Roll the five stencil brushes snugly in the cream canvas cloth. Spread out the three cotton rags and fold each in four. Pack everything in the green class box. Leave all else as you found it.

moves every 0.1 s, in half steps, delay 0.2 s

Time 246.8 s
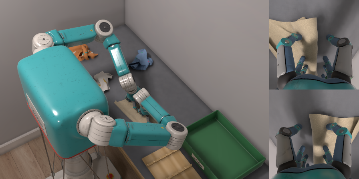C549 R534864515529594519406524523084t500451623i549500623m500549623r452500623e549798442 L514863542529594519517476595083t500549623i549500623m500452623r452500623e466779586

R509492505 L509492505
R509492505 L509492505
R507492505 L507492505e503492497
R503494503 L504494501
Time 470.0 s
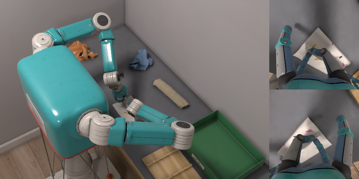C549 R526860495529594519421534449000t500493621i576500622m500506619r424500622e554784434 L495859542529594519579466551000t500497620i576500622m500484621r424500622e464771592

R486514493503500497500 L487514494504500495500
R485512495503500497500 L487514495
R485512495501500496500e495514509 L487512495501500496500e505512493
L492506497
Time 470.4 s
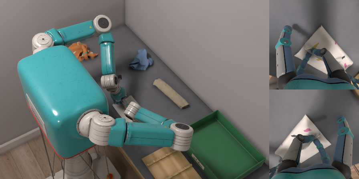C549 R523863494531593521422537449000t500493621i576500622m500506619r424500622e552789434 L492863541532593521578462550000t500497620i576500622m500484621r424500622e464775590

R496500499501500498500
hold
L498498499
hold
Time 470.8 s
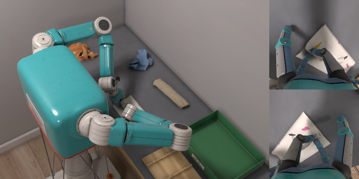C549 R522865494533592521423539449000t500493621i576500622m500506619r424500622e552790435 L491864541533592521577461550000t500497620i576500622m500484621r424500622e465776590

hold
Rt500510493i502500499m500487491r498500499 L499498497t500492494i502500499m500516492r499500499
R499496497t500499498i509500495m500499498r490500495 L497496497t500506500i510500495m500507497r491500495
R497494497t500487501i513500493m500513503r486500492 L495496496t500519502i512500493m500497501r485500491
R495494496t500484502i516500490m500518504r487500492 Lt500521503i514500491m500492503r485500491
Rt500485503i513500491m500517505r490500493 L497496497t500522502i511500492m500490503r489500492
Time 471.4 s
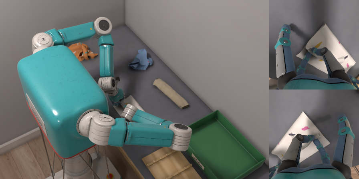C549 R522865493533592521423539449001t500492620i580500619m500506619r419500619e552790435 L491864540533592521577461550001t500500620i581500619m500485620r420500619e465776589

R495496496t500493501i509500493m500510502r493500494 L495494496t500512501i509500493r492500494
Rm500504501r495500496
R494496498r497500497 L496496499i503500497m500499500
R494496498 L496496499
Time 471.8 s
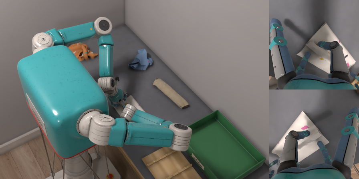C549 R521864493533592521423539449033t500476623i595500609m500523623r407500612e552790435 L490864540533592521577461550033t500523623i594500610m500477623r407500611e465776589

R495496496r497500497 L494494498
R497496497r498500498
R497496497r498500498 L497496497
hold
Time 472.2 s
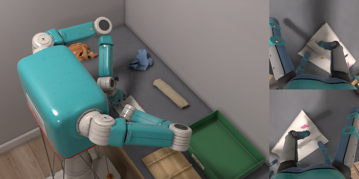C549 R520864492533592521423539449034t500476623i596500608m500524623r407500611e552790435 L489863540533592521577461550034t500524623i596500608m500476623r405500609e465776589

R498496499r498500498
Rr498500498
Rr496500496
L498496499
R499488497499500504500 L496488499499500502500
R497478497495500507500 L496480499498500506500
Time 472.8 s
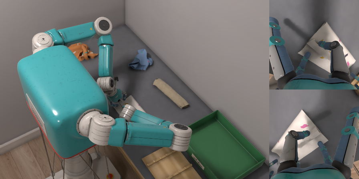C549 R520864492533592521423539449034t500476623i596500608m500524623r408500613e552790435 L489863539533592521577461550034t500524623i596500608m500476623r405500609e465776589

R499468497492500510500 L497472501495500509500
R503462499490500511500 L497466503492500512500
R513460505488498515500 L501460509490500516500
R522464510486498521500e508446494 L506458515489500519500e481454525
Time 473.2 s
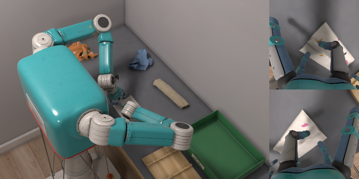C549 R520859492527595518421532448034t500476623i596500608m500524623r408500612e553786434 L488859539528594518579466551034t500524623i596500608m500476623r405500609e464773591

R529466514486500523500 L510460520486500523500e478456526
R531468519486500521500 L512464525484500522500e476464528
R528470518487500519500 L511468523485500520500
R526472515488500517500 L510472520488500517500
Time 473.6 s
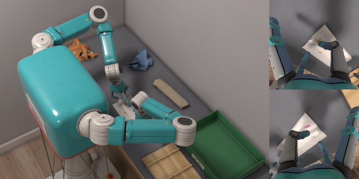C549 R525852494513599509417515446034t500476623i596500608m500524623r408500612e555776433 L490851543514599509583484554034t500524623i596500608m500476623r405500609e460764596

R520480509490500511500 L507478515491500514500
R513486506493500508500 L505484510494500511500
R505492504 L502490505
hold
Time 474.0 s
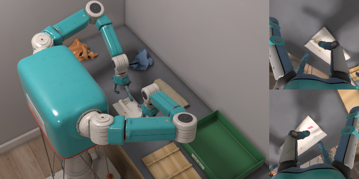C549 R530847497502600501416502445034t500476623i596500608m500524623r408500612e555771434 L491846547502600501584498555034t500524623i596500608m500476623r405500609e456760600

hold
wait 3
L496500499
hold
hold
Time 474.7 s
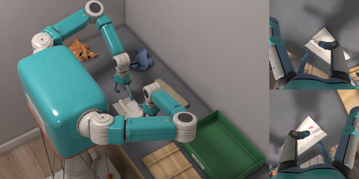C549 R530846498500600500416500445034t500476623i596500608m500524623r408500612e555770434 L492846547500600500584500555034t500524623i596500608m500476623r405500609e456760601

hold
R494504500498500506500t500492501m500509500 L498504495496500505500t500509500m500491500
R485512499494500511500t500487501m500513500 L495512490492500510500t500513500m500487500
R481520500490500516500t500489500 L496522486490500516500
R477524500488500517500 L496526482488500517500
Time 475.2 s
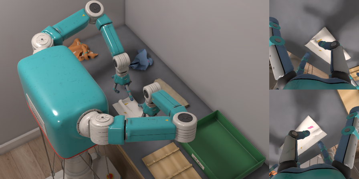C549 R530847497499600499416499445037t500474623i596500608m500525623r408500612e555771434 L491847547499600499584501555038t500526623i596500608m500475623r405500609e456761601

R474528502487500519500 L495528479487500519500
R474528502487498519500 L494528481487500519500
R477530500488500517500 L493532483490500518500
R479532499490500516500 L492534487491500514500
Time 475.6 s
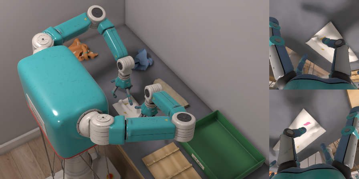C549 R525852498486599491417484446059t500464623i596500608m500536623r408500612e554776438 L490852543486599491582517554059t500537623i596500608m500464623r405500609e458768599

R485532499494500511500 L493532491495500509500
R492530499 L496530494497500503500
R494524498r495500496 L498522495
R496518499r494500495 L499514497
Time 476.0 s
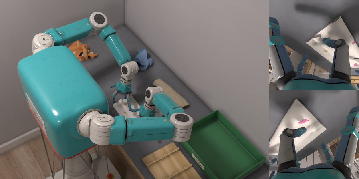C549 R521860498475596484420471448060t500464623i596500608m500537623r408500612e553782442 L489860540476596484580529553060t500537623i596500608m500463623r405500610e459776597

Rr494500494 L498506499r498500498
hold
Lr496500497
Rr496500496 Lr496500496
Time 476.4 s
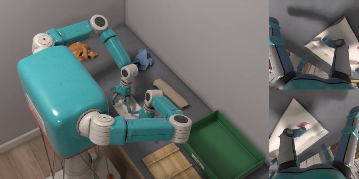C549 R520864497475596484420471448060t500464623i596500608m500537623r406500610e552785442 L488864540475596484580530552060t500537623i596500608m500463623r407500611e459779596

Rr496500495 Lr496500496
Rr495500495 Lr495500495
Rr495500494 L501496498r495500495
Rr495500494 Lr494500494
Rr495500494 Lr493500494
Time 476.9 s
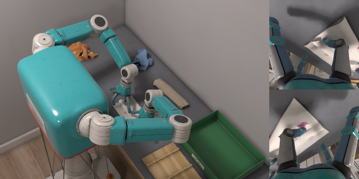C549 R520864497475596484420471448060t500464623i596500608m500537623r405500610e552785442 L488864540475596484580529552060t500537623i596500608m500463623r407500610e459779596

Rr495500494
Rr495500493 Lr493500494
Rr494500493
R494500498r494500493 L498496495r494500493
R489498494r494500492 L494494494
R486498491r495500492 L491494490
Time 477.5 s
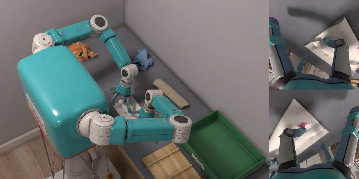C549 R520864497475596485420471448060t500464623i596500608m500537623r405500610e552785442 L488864540475596484580529552060t500537623i596500608m500463623r405500610e459779596

R484498490r498500495 L489496490r493500493
R484498490r497500494 L489496490r492500492
R486498491r496500494 L489496490
R486500491r496500493 L491496490r492500492
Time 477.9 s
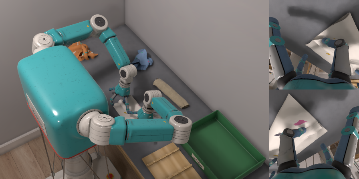C549 R518864496475596485420471448060t500464623i596500608m500537623r404500609e552785441 L486864538475596484580529552060t500537623i596500608m500463623r406500610e459779596

R484500490r495500492 L491494490r494500493
R484498490r494500491 L491494490r493500492
R484496492r494500491 L491494490r492500491
R484496492r493500490 L489494490r493500493
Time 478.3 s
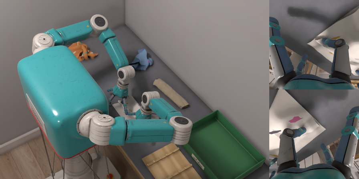C549 R515864494475596485420471448060t500464623i596500608m500537623r404500609e553785440 L483864537475596484580529552060t500537623i596500608m500463623r406500610e459778597

R484498492r492500489 L489494490r492500492
R484498490r492500488 L491494490
R486496493r492500488 L491494490
R486494493r492500487 L491494490r490500491
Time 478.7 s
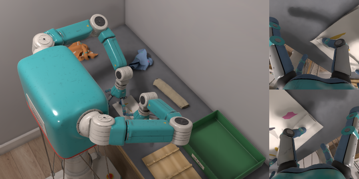C549 R513864493475596485420471448060t500463623i596500608m500537623r403500608e553786440 L481863535475596484580530552060t500537623i596500608m500463623r406500610e459778597

R484494492r492500488 L491494490
R486496493r493500489 L494494492
Rr494500490
Rr495500491 Lr493500493
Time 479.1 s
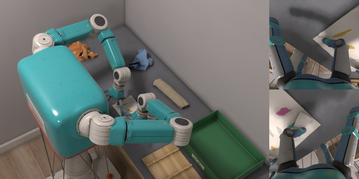C549 R511863491475596485420471448060t500463623i596500608m500537623r399500603e553785439 L479863534475596484580530552060t500537623i596500608m500463623r405500609e459778597

Rr496500492
Rr497500493
Rr497500494
R495492502r497500494 L499496496
R493484502r498500495 L493498491
R493478502r498500495 L487498487
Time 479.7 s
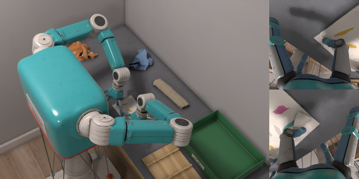C549 R510863490475596485419471449060t500463623i596500608m500537623r397500602e553786439 L478863533475596484580529552060t500537623i596500608m500463623r404500608e459778597

R494476504r497500494 L484498486r494500493
R496476505498498499500r498500495 L481496489r497500497
R499478508r503500503e502480513 L478492490r503500504
R500480513r505500505e499486515 L480488491r505500505
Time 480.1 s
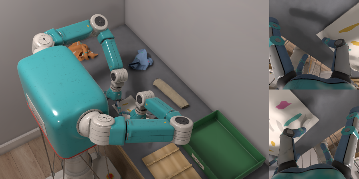C549 R509859492475596484420470448060t500463623i596500608m500537623r398500602e553783440 L475863531476596484580529552060t500537623i596500608m500463623r398500602e459778597

R502486518r504500504e499492515 L483486494r505500505
R504490518e497500514 L487482495
R505494521e497502516 L490480499
R505494521r499500499 L491476501
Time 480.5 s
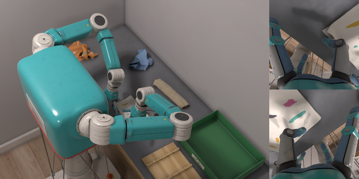C549 R510856495475596484420470448060t500463623i596500608m500537623r405500609e553781442 L471861529476596484580529552060t500537623i596500608m500463623r403500607e459777597

R505496521 L490478503
R505496521r497500497 L490476503
R506496519r497500497 L493476502e499478502
R506494519 L493478502
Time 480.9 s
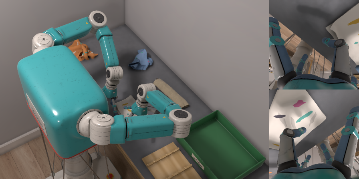C549 R511855499475595484420470448060t500463623i596500608m500537623r406500610e552781446 L470856530476596484580529552060t500537623i596500608m500463623r404500609e458774598

R504494518 L493480502
R502496513r498500498 L496484501
hold
hold
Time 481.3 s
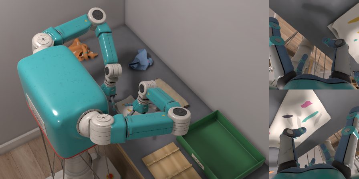C549 R513855504475595484420470448060t500463623i596500608m500537623r406500610e552781449 L468852530476596484580529552060t500537623i596500608m500463623r404500609e457770599

hold
Rt500501500m500499500 L497498501m500501500
R499496502501504498500t500509500m500490500 L499494510503498499500t500496500m500505500
R499496504501508496500t500503500m500495499r498500498 L497488522503496497500
R497496508500512494500t500508498i498500502m500487496r499500499 L496484537503494497500t500496500m500505500
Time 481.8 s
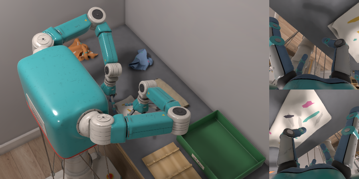C549 R513855504475596484420471448058t500464623i596500608m500536623r406500611e551781449 L468852531476596484580529553060t500537623i596500608m500464623r404500609e457769600

R497496509501518492500t500505500i499500500m500495500r497500498 L496480549506492496500t500496500m500505500
R496494511501524492500 L496474562509488493500t500496500
R496492511501526490500t500499501i501500499m500501501 L494470572510486491500t500496499i500500501m500506498r501500501
R495492513500528487500t500507498i501500499m500490497r501500500 L494468578510486491500t500498500m500501500r500500499
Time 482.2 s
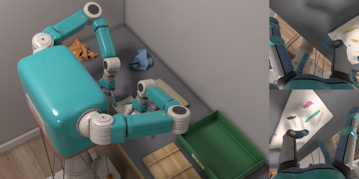C549 R513854506478597487413475457040t500473622i595500610m500526622r406500610e551780450 L468849540480597486578525558048t500531623i596500608m500470623r404500609e452766604

R495494515500532487500t500501500i503500497m500499500r499500499 L495466583510484491500t500496499i499500501m500506498r501500501
R496494518500532487500t500505499i502500498m500494499r500500501 L496466585510482491500t500500501i499500500m500498501r499500499
R494494517500532487500t500498501i503500497m500504501r498500499 L497468588509482493500i501500500m500498501
R493494519501534490500 L503474590508478494500i501500499e433472521
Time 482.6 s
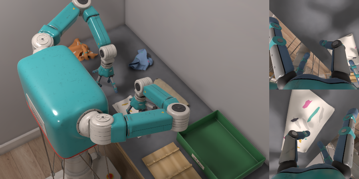C549 R512853509485598492404483478033t500476622i593500611m500522622r405500609e551779452 L467842557488599491572515568039t500527622i596500609m500474622r404500609e438757613

R493494519501534490500m500504501 L510480588508474494500r499500499e442476516
R491496520501534492500 L516484588506472496500
R488498523500534494500 L515486590506470496500
R487498525500534494500 L515488590506468496500
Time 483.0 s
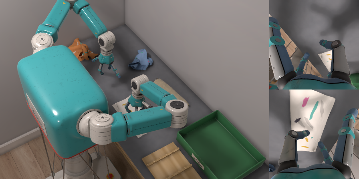C549 R511853514491600495400491502037t500475623i593500612m500525623r404500609e550778456 L469837576494600495559507580044t500529623i596500608m500472623r405500610e423751619

R485498526500534494500 L516488588505468498500
R485498526501534496500 L518488589505468498500
R485500526501534496500 L519488587504468495500
R485500526501534496500 L521488581504466495500
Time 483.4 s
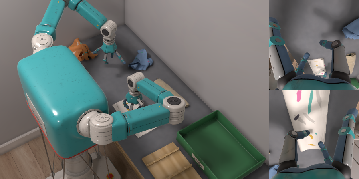C549 R508853519495600497404496527037t500475623i593500612m500525623r404500608e548779462 L473835596497600497539504592044t500529623i596500608m500472623r405500610e414751621

R485498526501534496500 L521490573503466497500
R485500526501534496500 L523492561503466499500
R485502526499534496500e484502528 L525496549502464501500e522500497
R484504528501534496500e479514529 L527496543500464500500
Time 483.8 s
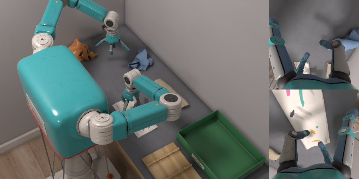C549 R506853525497600499414498551037t500475623i593500612m500525623r404500608e545781467 L478833613500600499515501599044t500529623i596500608m500472623r405500610e411751621

R481504531501532498500e473572512 L526496541501464498500
R480506533503532499500e453640494 L523498538500466500500
R485510531503530499500e435650492 L522498535500468500500
R487512525501526498500e434612501 L520498528500474500500
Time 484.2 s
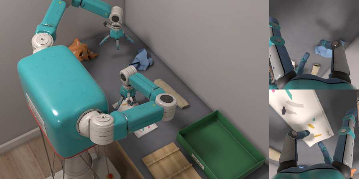C549 R502855532499600500429500570037t500475623i593500612m500525623r404500608e540788472 L483833623500600500488500599044t500529623i596500608m500472623r405500610e416752621

R486510523500522500500e442572508 L513496524500480500500
R488508517500516500500e458546506 L509496518502484501500
R492504510501510498500e471526505 L507496511503490499500
R496500505e485514501 L505498504501496498500
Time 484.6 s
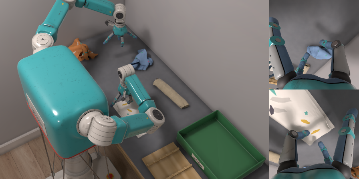C549 R499858538499600500443500582037t500475623i593500612m500525623r404500608e527813472 L487833629500600499470500595044t500529623i596500608m500472623r405500610e420754620

L500498500
R498498499
hold
R498498499
R496504501
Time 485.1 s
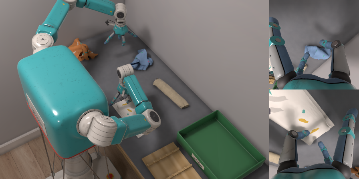C549 R498859539500600500445500584037t500475623i593500612m500525623r404500608e523816472 L488833630500600500467500594044t500529623i596500608m500472623r405500610e421754620

R493512502
R489516501
R489518502
R490518503
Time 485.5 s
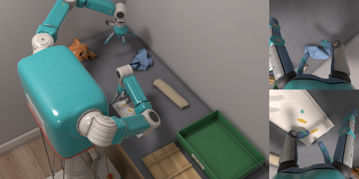C549 R497861539501600500445500584037t500475623i593500612m500525623r404500608e522817473 L488833630500600500467500594044t500529623i596500608m500472623r405500610e421754620

R493518502
R494518500
R496520501
R497518501
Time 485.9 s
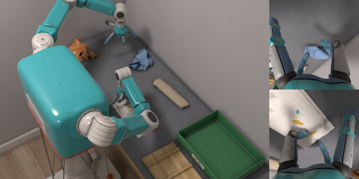C549 R496865539501600500445500583037t500475623i593500612m500525623r404500608e521818473 L488833630500600500467500594044t500529623i596500608m500472623r405500610e421754620

R498512499
hold
hold
R501500498t500503500m500496500
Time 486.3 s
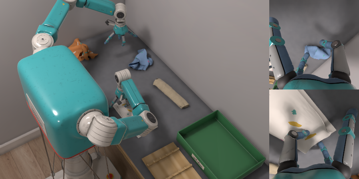C549 R495869540501600500445500583037t500475623i593500612m500525623r404500608e519819472 L488833630500600500467500594044t500529623i596500608m500472623r405500610e421754620

R501500496t500504500
R501498496t500504500m500496500
R501498496t500504500m500495500
R501498496t500504500
R501498496t500504500m500495500
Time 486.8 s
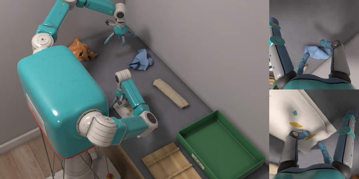C549 R496869539501600500445501583031t500478623i593500612m500522623r404500608e520820472 L488833630500600500467500594044t500529623i596500608m500472623r405500610e421754620

R499498496t500504500m500495500
R499498496t500505500m500495500
R501498496t500505500m500495500
R501498496t500505500m500495500
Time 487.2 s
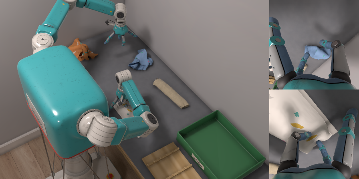C549 R496869538501600500445500583022t500482623i593500612m500517623r404500608e520820471 L488833630500600500467500594044t500529623i596500608m500472623r405500610e421754620

R501498496t500505500m500495500
R501498496t500505500m500495500
R501498496t500505500m500494500
R501498496t500505500m500494500
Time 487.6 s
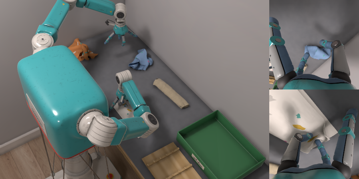C549 R497869538501600500445500583011t500487623i593500612m500512623r404500608e521820470 L488833630500600500467500594044t500529623i596500608m500472623r405500610e421754620

Rt500506500m500494500
Rt500506499m500492501
Rt500503499m500491500
Rt500508496m500489495
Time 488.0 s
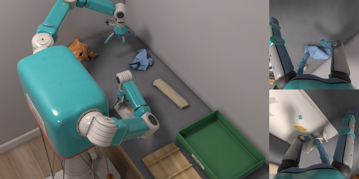C549 R497869537501600500445500583003t500492624i593500612m500508625r404500608e521820470 L488833630500600500467500594044t500529623i596500608m500472623r405500610e421754620

Rt500515492i501500499m500481488r502500502
Rt500521487i498500501m500473479r505500504
R501500496t500520487i496500503m500470478r505500505
R501492496i496500503r505500504
